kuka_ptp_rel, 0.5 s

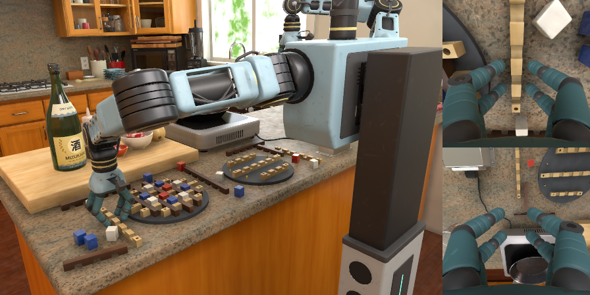R joints 148 56 -125 110 -58 95 136, 405 -248 323, 0 0 -100, 0 100 0, 28, tips 19 -22 132, 19 22 131, -19 22 131, -19 -22 131. L joints 66 92 -89 101 -94 67 101, 369 489 19, 0 -1 -100, -1 100 -1, 28, tips 19 22 131, 19 -22 131, -19 -22 131, -19 22 131. Torso joints 792. Base. Camera -426 784 469, 73 -61 -32, -65 -76 -2

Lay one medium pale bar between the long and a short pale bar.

R: GRIP(27.6)
L: GRIP(13.8)
L: SET_thumb({thumb_x 0.0, thumb_y -7.2, thumb_z -0.5})
L: SET_index({index_x 0.0, index_y 6.4, index_z 0.0})
L: SET_middle({middle_x 0.0, middle_y 6.4, middle_z 0.0})
L: SET_ring({ring_x 0.0, ring_y -8.9, ring_z 0.0})
